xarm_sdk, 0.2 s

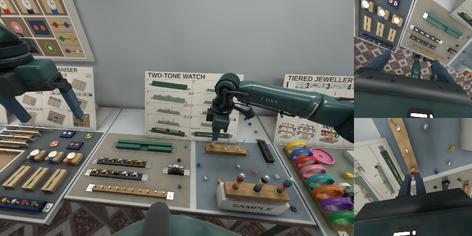R 462 -199 100, 0 0 -100, -95 31 0, 13. L 403 259 289, 1 0 -100, 0 -100 0, 110. Base. Camera 114 -10 494, 76 -9 -64, -11 -99 0
right.set_servo_cartesian([462.2, -198.8, 99.5, 179.9, -0.2, -108.3])
right.set_gripper_position(104)
left.set_servo_cartesian([402.9, 259.2, 289.2, -179.8, -0.4, 0.1])
left.set_gripper_position(850)
base.move(0.0, 0.0, 0.0)

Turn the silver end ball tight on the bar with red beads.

right.set_servo_cartesian([462.2, -198.8, 99.6, 179.9, -0.2, -113.8])
right.set_gripper_position(0)
left.set_servo_cartesian([402.9, 259.2, 289.3, -179.8, -0.4, 0.1])
base.move(-0.2, 0.1, 0.0)
